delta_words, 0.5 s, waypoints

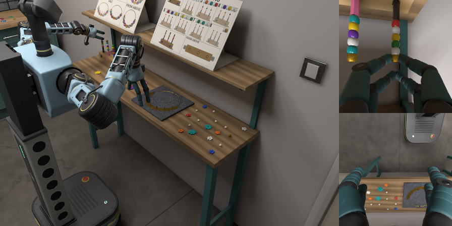R -139 635 1012, 0 100 0, -67 0 74, 112, tips 19 -66 131, 19 66 131, -19 66 131, -19 -66 131. L -464 734 1940, 55 48 69, -78 0 62, 7, tips 18 11 130, 19 -12 130, -19 -4 130, -19 6 130. Base. Camera 1706, 0 58 81, 100 -1 0

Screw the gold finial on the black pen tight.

R right 0 tipaway 0m500500500r500500500 L left 1 up 1 near 2 cw 18 close 7t500478488i500532479m500531477r500470479 B500500500
